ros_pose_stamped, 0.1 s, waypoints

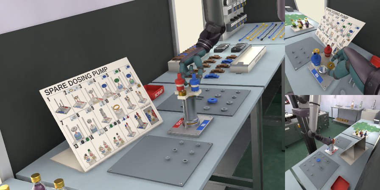R 490 -46 965, -20 43 -88, 90 43 1, 19, tips 15 23 124, 14 70 126, 7 45 63, -10 43 56, -22 41 51. Base. Camera -13 1119 1369, 50 -80 -32, -86 -49 -13
pose: {position: {x: 0.4900, y: -0.0462, z: 0.9651}, orientation: {x: -0.516, y: -0.821, z: -0.134, w: 0.204}}
gripper: {position: 0.0187}
thumb: {thumb_x: 0.0154, thumb_y: 0.0233, thumb_z: 0.1241}
index: {index_x: 0.0145, index_y: 0.0696, index_z: 0.1256}
middle: {middle_x: 0.0069, middle_y: 0.0446, middle_z: 0.0633}
ring: {ring_x: -0.0098, ring_y: 0.0427, ring_z: 0.0565}
little: {little_x: -0.0218, little_y: 0.0415, little_z: 0.0509}
base: {forward: 0.0000, left: 0.0000, turn_left: 0.000}

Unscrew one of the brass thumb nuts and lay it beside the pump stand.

pose: {position: {x: 0.4856, y: -0.0464, z: 0.9651}, orientation: {x: -0.783, y: -0.571, z: -0.200, w: 0.144}}
thumb: {thumb_x: 0.0154, thumb_y: 0.0244, thumb_z: 0.1241}
index: {index_x: 0.0145, index_y: 0.0716, index_z: 0.1256}
middle: {middle_x: 0.0069, middle_y: 0.0436, middle_z: 0.0683}
ring: {ring_x: -0.0098, ring_y: 0.0427, ring_z: 0.0595}
little: {little_x: -0.0218, little_y: 0.0415, little_z: 0.0539}
base: {forward: 0.0000, left: -0.0001, turn_left: 0.000}
